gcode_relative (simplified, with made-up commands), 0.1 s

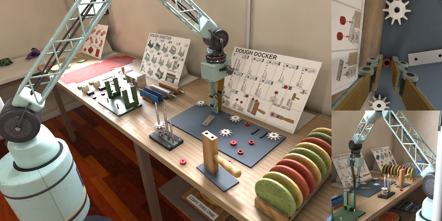R 805 -291 34, 0 0 -100, -100 1 0, 20. Camera -23 -1017 672, 50 71 -50, 76 -63 -13

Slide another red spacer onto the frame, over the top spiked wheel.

G91 G1 X-7.8 Y1.8 Z11.0 A0.0 B0.0 C0.0 S10.0
